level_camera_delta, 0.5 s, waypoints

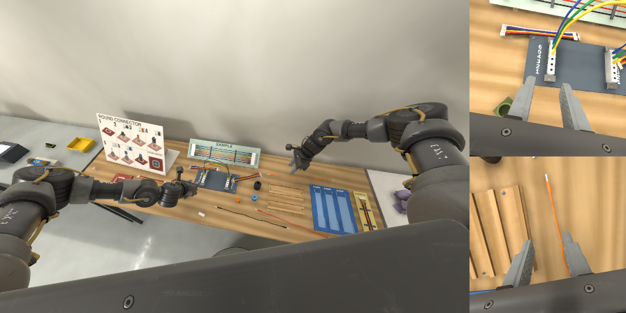R 304 712 449, -20 98 2, 11 0 99, 37. L -207 714 362, 17 76 62, 96 0 -27, 33. Base. Camera 830, 0 80 59, 100 0 0

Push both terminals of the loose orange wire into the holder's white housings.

R565537507500498501500 L500500500 B500500500
